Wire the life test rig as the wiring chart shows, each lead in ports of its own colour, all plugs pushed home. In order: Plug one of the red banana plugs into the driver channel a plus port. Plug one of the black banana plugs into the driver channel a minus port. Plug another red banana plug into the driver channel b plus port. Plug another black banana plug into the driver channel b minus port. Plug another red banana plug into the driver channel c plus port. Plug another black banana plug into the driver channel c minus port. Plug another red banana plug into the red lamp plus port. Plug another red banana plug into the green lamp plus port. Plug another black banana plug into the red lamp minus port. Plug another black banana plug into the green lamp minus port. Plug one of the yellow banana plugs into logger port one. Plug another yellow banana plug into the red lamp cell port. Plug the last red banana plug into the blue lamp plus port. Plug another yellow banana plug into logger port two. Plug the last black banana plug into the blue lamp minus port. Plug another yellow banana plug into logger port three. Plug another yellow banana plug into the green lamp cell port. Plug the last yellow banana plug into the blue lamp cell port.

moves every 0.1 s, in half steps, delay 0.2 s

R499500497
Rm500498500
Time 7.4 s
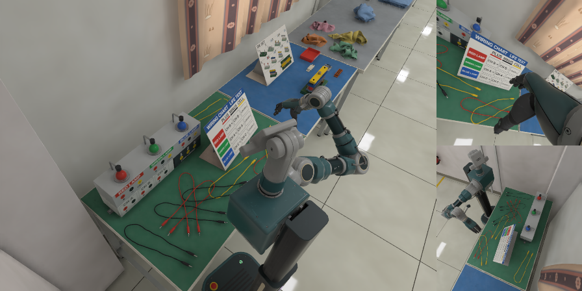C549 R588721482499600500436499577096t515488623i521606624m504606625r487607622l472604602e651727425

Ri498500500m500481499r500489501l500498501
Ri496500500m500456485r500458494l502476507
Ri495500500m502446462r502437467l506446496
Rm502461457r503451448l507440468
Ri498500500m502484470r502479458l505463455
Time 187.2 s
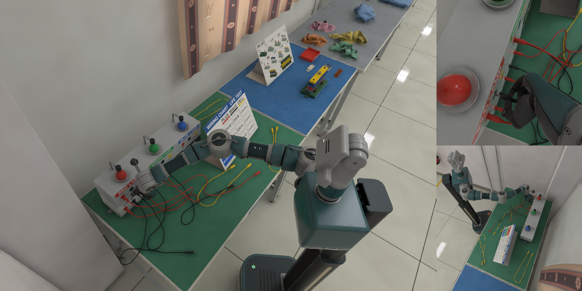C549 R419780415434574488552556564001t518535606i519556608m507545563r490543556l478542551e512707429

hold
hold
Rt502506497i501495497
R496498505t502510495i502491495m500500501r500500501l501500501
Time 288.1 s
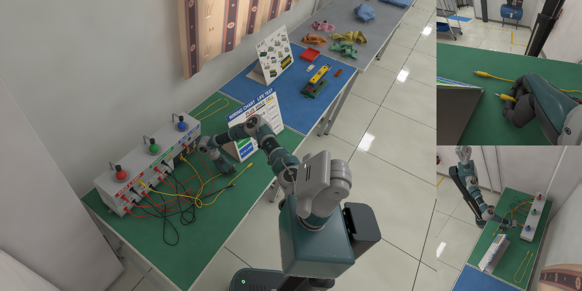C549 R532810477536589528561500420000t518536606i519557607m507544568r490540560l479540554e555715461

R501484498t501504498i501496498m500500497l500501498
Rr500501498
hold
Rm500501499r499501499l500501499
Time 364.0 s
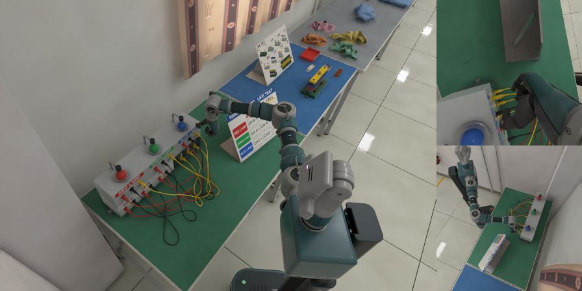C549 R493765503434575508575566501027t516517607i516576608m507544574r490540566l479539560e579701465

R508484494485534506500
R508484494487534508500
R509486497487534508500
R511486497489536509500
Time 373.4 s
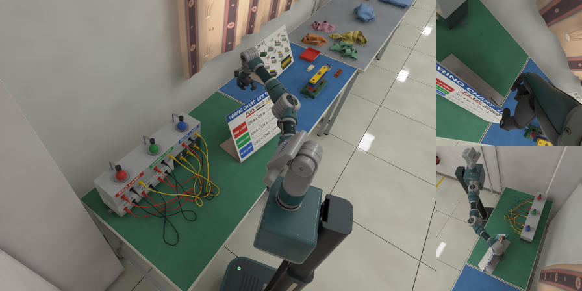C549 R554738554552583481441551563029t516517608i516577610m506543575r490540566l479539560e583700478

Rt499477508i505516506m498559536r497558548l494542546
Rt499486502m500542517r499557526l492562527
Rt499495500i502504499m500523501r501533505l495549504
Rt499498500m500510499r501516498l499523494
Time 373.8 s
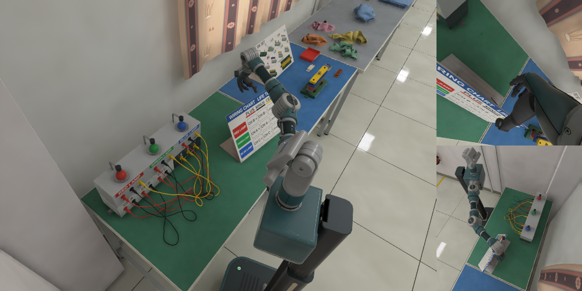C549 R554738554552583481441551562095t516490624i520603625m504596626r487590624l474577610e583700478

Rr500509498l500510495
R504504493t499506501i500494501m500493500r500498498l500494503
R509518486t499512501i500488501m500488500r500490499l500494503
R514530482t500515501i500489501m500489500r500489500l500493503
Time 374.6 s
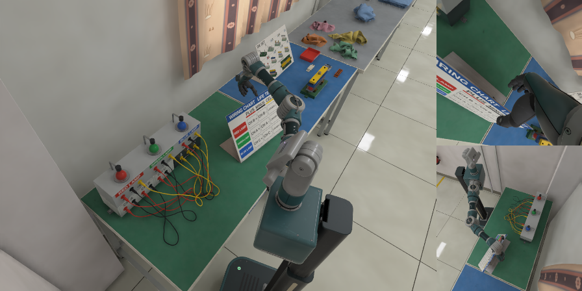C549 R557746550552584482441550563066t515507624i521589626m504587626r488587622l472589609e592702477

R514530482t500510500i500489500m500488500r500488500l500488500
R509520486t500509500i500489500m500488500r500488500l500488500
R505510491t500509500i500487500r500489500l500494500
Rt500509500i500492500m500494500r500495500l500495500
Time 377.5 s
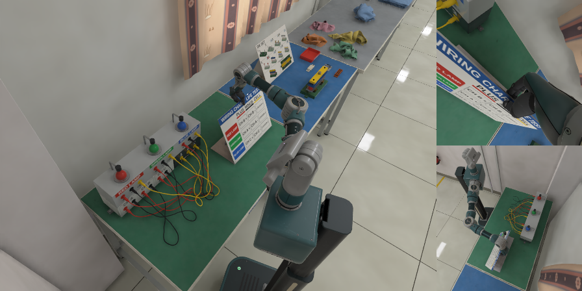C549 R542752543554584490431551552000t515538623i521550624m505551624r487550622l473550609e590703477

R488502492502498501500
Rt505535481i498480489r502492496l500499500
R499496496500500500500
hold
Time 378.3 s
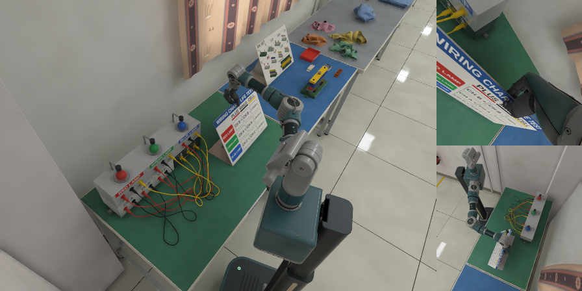C549 R538753542554584492429551549000t516538623i521550624m505551624r488550622l472551609e588704478

R472488483502496501500
R468492481500496500500
R470498482500498500500
R476502484500498500500
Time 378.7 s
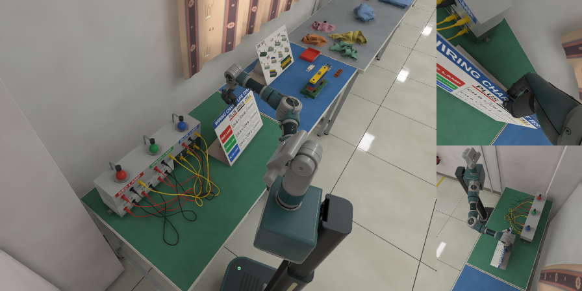C549 R533752540554584494427550547000t516538623i521550624m505551624r488550622l472550609e586704478

R483504486
R493502489
hold
R503498497
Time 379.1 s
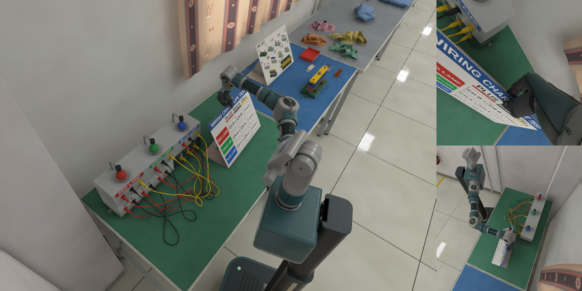C549 R528753537554584494427550546000t516538623i521550624m505551624r488550622l472550609e584705478

hold
R503500497502500501500t503526488i499484492m500495498r501494497
Rt501510497i500495498m500498499r500498499
Rt500499500i500501500m500501500r500501500l500501500
Ri500501500m500502500r500502500l500502500
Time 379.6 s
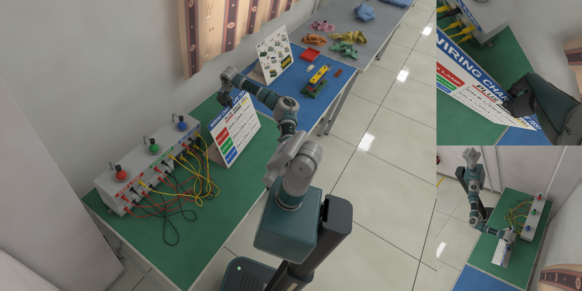C549 R529753537554584495426550546000t515538624i520550624m505551624r488550622l472550609e584705478

Rt500499500i500502500m500502500r500502500
Rt500499500i500502500m500503500r500503500l500503500
Rt500495500i500508500m500506500r500507500l500506500
Rt500489500i500514500m500512501r500516500l500515500
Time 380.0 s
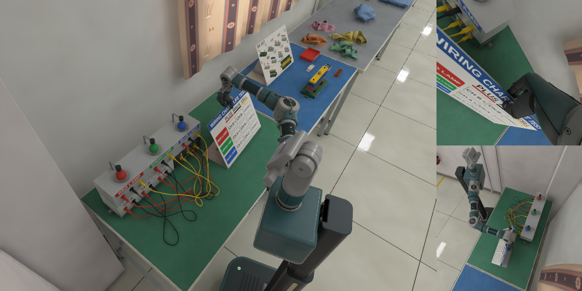C549 R529753538554584495427550546004t515535624i521553625m505554624r488554622l473554609e584705478

Ri500514500m499513501r500513500l500516500
Rr500509499l500511500
Ri500504501m499505501r500504499l500506500
Rr500502500
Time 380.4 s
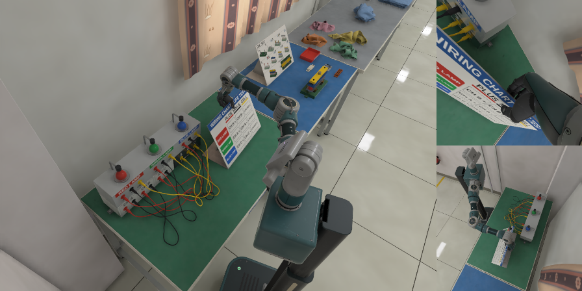C549 R529753538554584495427550546027t515525624i521568625m504567625r488568622l473569609e584705478

R499496497t500497500i500503500m500503500r500503500l500503500
R494486500t499495501i500505500m500505500r500505500l500505500
R488472505m500505500
R480454510t500497500l500503500
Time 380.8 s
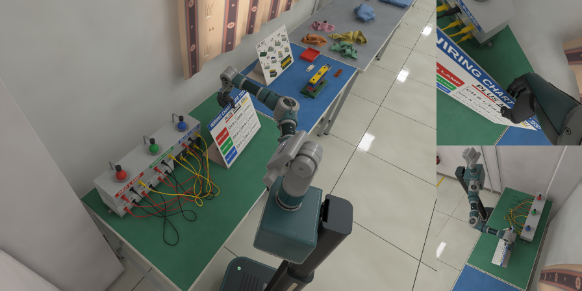C549 R528753538554584495427550546034t515522624i521572625m504571625r488572621l473574609e583705478

R474442515
R471436518
R472440516
R483460507
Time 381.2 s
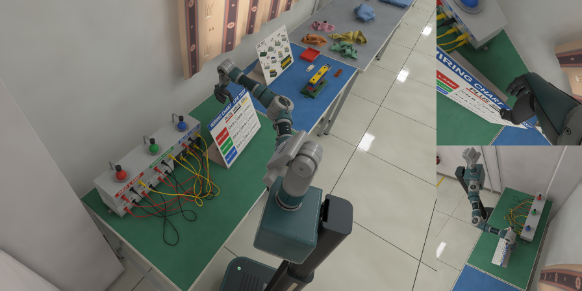C549 R523742541554584494427550546040t515519624i521574625m504575625r488575621l473577609e574703479

hold
hold
R503498497
hold
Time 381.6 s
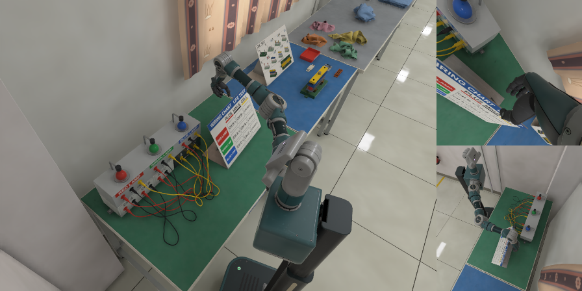C549 R521737543554584495427550546040t515519624i521574625m504575625r488575621l473577609e569702479

R504496495
R520492490496498505500
R543488484492496510500
R573496477487496515500
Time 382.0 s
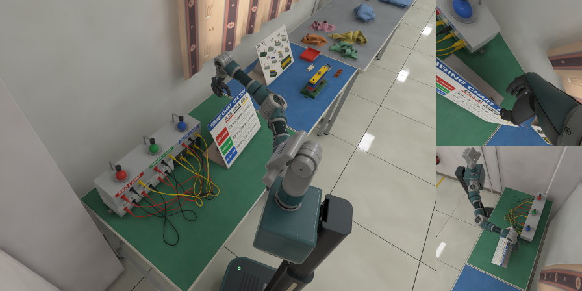C549 R522737542553585494426550545040t515519624i521574625m504575625r488575621l473577609e571702479

R593512471484498516500
R600528471482504517500
R597538473478508516500
R592548477477514513500
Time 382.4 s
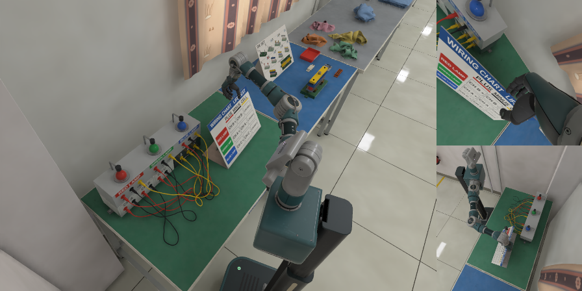C549 R541740537542589484420545539040t515519624i521574625m504575625r488575621l473577609e591702477

R588558482477518512500
R584564487480520510500
R581570491480522508500e536496486
R575576495482522505500e520504492
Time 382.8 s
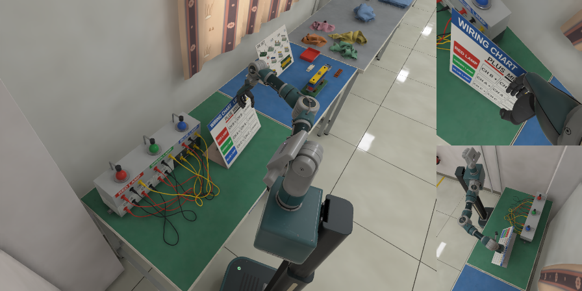C549 R558753533532588466421545542040t515519624i521574625m504575625r488575621l473577609e606698472

R570576498484520503500
R561566499489514503500
R551554498491508503500
R537538497495504503500
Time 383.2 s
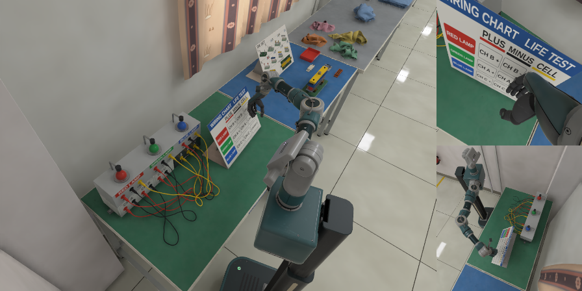C549 R572767533525585453426548547040t515519624i521574625m504575625r488575621l473577609e609698471

R527524496497504501500
R516510495
hold
hold
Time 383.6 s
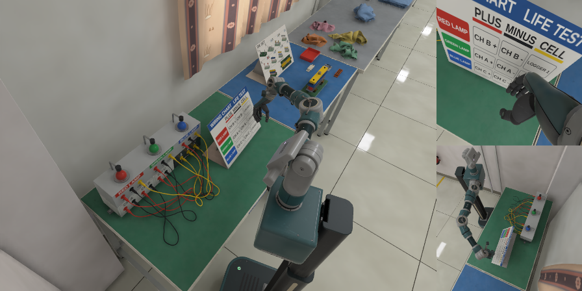C549 R577772533523584451426548548040t515519624i521574625m504575625r488575621l473577609e609699471

hold
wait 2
R499498497
R497498497
hold
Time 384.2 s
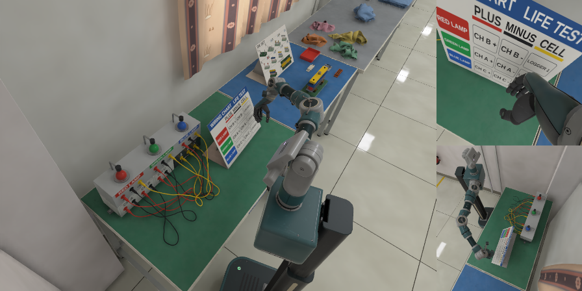C549 R577772533523584451426548547040t515519624i521574625m504575625r488575621l473577609e609699471

hold
hold
hold
hold
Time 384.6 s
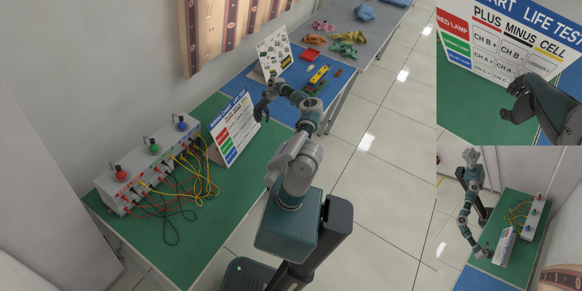C549 R576772533523584451426548547040t515519624i521574625m504575625r488575621l473577609e609699471

hold
hold
hold
hold
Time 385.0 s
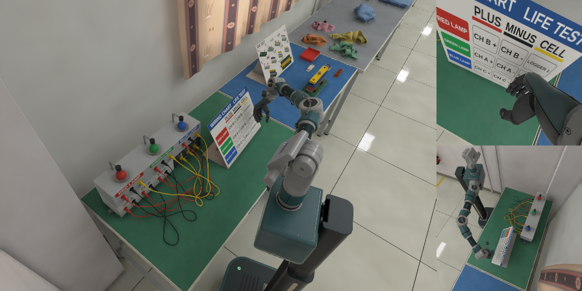C549 R576772533523584451426548547040t515519624i521574625m504575625r488575621l473577609e609699471

hold
hold
hold
hold
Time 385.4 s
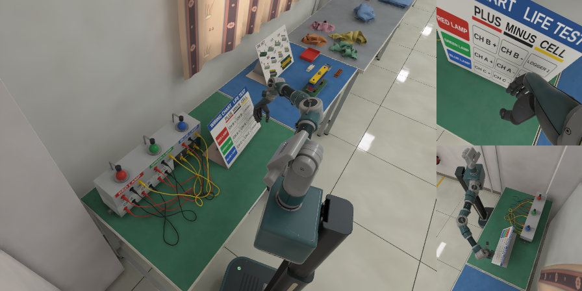C549 R576772533523584451426548547040t515519624i521574625m504575625r488575621l473577609e609699471

done
